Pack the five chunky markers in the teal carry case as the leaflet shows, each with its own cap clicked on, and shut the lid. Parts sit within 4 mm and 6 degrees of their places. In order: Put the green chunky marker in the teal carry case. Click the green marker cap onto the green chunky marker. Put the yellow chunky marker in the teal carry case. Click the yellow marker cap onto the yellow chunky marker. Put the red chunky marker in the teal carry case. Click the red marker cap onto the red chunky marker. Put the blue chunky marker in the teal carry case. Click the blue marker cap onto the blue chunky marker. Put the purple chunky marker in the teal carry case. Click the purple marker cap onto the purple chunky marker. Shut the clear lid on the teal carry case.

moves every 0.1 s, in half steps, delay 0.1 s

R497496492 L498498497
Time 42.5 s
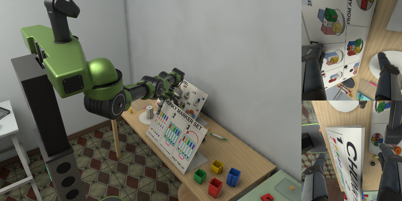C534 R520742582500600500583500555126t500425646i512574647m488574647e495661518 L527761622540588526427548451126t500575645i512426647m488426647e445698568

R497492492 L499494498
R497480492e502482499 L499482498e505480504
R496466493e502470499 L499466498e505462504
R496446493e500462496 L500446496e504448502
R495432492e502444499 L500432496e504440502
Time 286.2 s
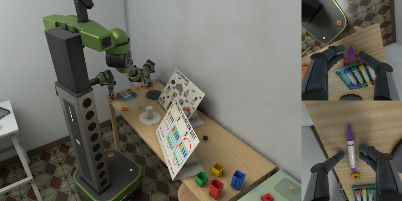C534 R481788741500600500547500412034t500474645i512525646m488525646e468712645 L411783690500600500495500600034t500526645i512475647m488475646e332733638

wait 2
Rt500505500i500495500m500496500 Lt500496500i500505500m500505500
hold
Rm500496500 Lt500496500i500505500m500505500
Rt500505500i500495500m500496500 Lt500496500i500505500m500505500
Ri500496500m500496500 Lt500496500i500505500m500505500
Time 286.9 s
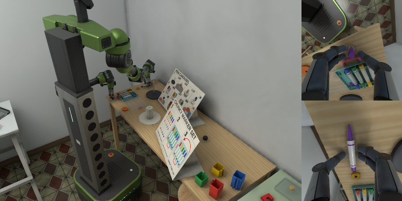C534 R481788741500600500547500412027t500477645i512521646m488522646e468712644 L411783690500600500495500600026t500522645i512480647m488479646e332733638

Rt500505500i500495500m500496500 Lt500496500i500505500m500505500
Rt500505500i500495500m500496500 Lt500496500i500505500m500505500
Rt500505500i500495500m500496500 Lt500496500i500505500m500505500
Rt500505500i500495500m500496500 Lt500496500i500505500m500505500
Rt500505500i500495500m500496500 Lt500496500i500505500m500505500
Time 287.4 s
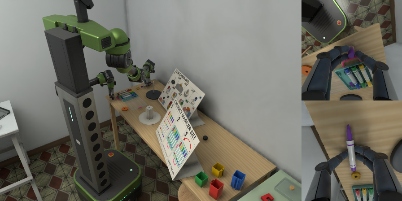C534 R481788741500600500547500412016t500483645i512515646m488517646e468712644 L411783690500600500495500600014t500517645i512486647m488486647e332733638

Rt500500499i500501500m500496500 Lt500496500i500505500m500505500
Rt500504498i500497498m500498499 Lt500501500i500501500m500505500
Rt500509496i500494497m500495498 Lt500496498i500504498m500503498
Rt500514495i500490497m500492497 Lt500491496i500508496m500506497
Ri500490497m500492497 Lt500486494i500510495m500508496
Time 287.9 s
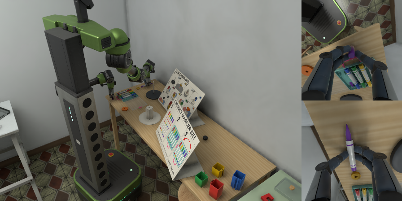C534 R481788741500600500547500412012t500484645i512513646m488514646e468712644 L411783690500600500495500600007t500515646i512490647m488491647e332733638

hold
Ri500490496
Rm500491496
Lt500490496
hold
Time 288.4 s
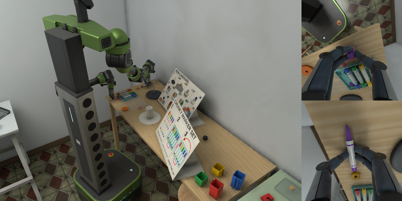C534 R481788741500600500547500412010t500486645i512512646m488514646e468712644 L411783690500600500495500600004t500512644i512491646m488491646e332733638

hold
R501474497 L503472501
R498446494502498499500 L508446509494500499500
R488420479503484491500 L531440532477504494500
R477412460505466482500 L557450558456510489500
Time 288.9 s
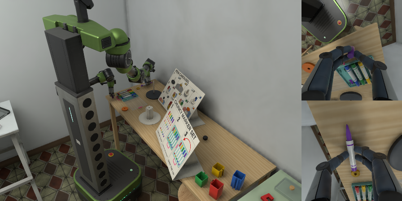C534 R481784741500600500548500412010t500486645i512512646m488514646e467713644 L411778690501600499495501600004t500512644i512491646m488491646e333734638

R465422437504450473500 L580462586440516483500
R458434424505438468500 L594468603431520477500
R452450419506432462500 L599470614427522475500
R452462414506430459500 L600470616424522474500
R448476412506428459500 L599470614425522476500
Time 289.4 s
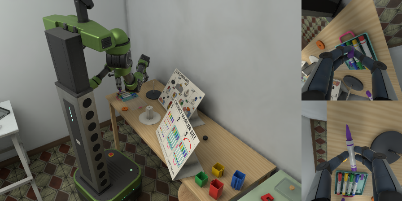C534 R476771731516599507571493430010t500486645i512512646m488514646e461725631 L426773704509592462506538593004t500512644i512491646m488491646e364742649

R448486409505428461500 L599470610425522476500m500509496
R448498409505430461500 L594472603429520478500
R451508410506430462500 L590476596434518477500
R454518415505436465500 L580478586440516480500
R458522424503442469500 L571482573447514483500
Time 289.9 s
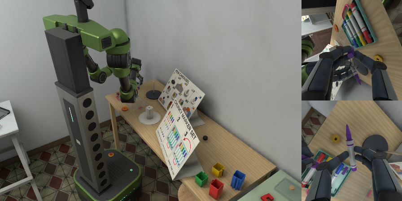C534 R466769713536590525592471473010t500486645i512512646m488514646e453735613 L447767726512557418528577557004t500512644i512491646m488491646e388734685

R466518453503456476500 L558486557457510486500
R473510482502470484500 L546490543466508489500
R483504500 L533496521477504491500
R491500504499492496500 L524500500485502496500
R498498501499498498500 L515502490
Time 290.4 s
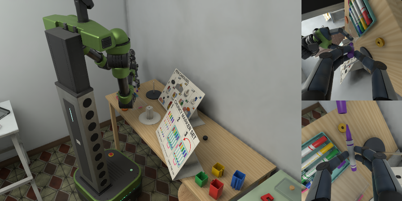C534 R460771707540584536591459495010t500486645i512512646m488514646e450739602 L457764736509532406538586533004t500512644i512491646m488491646e401717709

R499498498 L508502490497500499500
hold
hold
hold
R501496512506504501500
R501492526509506503500t500519491i500484493m500486494 L499498496
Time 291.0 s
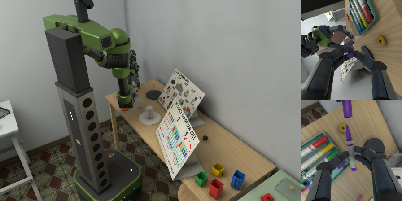C534 R460771707540584536591459496010t500486645i512512646m488514646e450739603 L458765735509529405539587531004t500512644i512491646m488491646e403715710

R500488539t500526486i500478490m500480491
R498484543i500478489m500479490
R496484541503502501500
R496484537i500477489
R496486529
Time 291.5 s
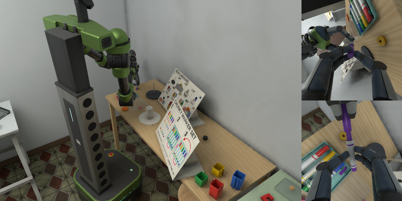C534 R460770714540583538591460492009t500487644i512512646m488513646e450737607 L458765735509530405539587531004t500512644i512491646m488491646e402715710

R496488522
R497492514
R500492510
hold
hold
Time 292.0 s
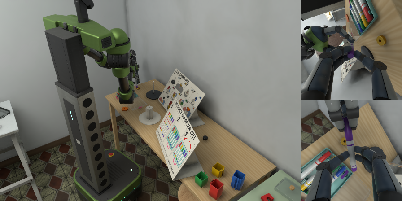C534 R459768718540583538591460492009t500487644i512512646m488513646e450736612 L458764735509530405539587531003t500512644i512492646m488492646e402715710

R499494503
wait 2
R498494501t500522489i500480491m500482492 L500500493t500495498i500504498m500504498
R499496498t500519491i500482492m500484493 L499498498t500501500i500501500m500501500
Rt500517493i500484493m500486494 L498492518503502501500t500502500i500499500m500499500
R499498496501502502500t500516493i500485493 L494488538508502502500t500502500i500497500m500497500
R499502481502508506500t500515494i500486494m500488495 L492498532527504504500t500503500i500496500m500496500
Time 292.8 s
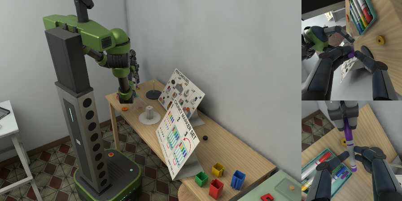C534 R459768719540583538591460491009t500486645i512512646m488513646e450736612 L458764737509530405539587531007t500515645i512490646m488490646e403714711

R497510461499518513500t500515494 L490514514546506507500t500508500i500490500m500490500
R491514448500534524500t500514494i500487494 L489534488564508509500t500512501i500486500m500483500
R485514442498550536500i500487495m500489496 L491542472577508510500t500509501m500484500
R482514442498562543500t500514495 L491546465585508508500m500492500
R481514443497566546500t500513495i500488495 L489546466585508505500m500499500
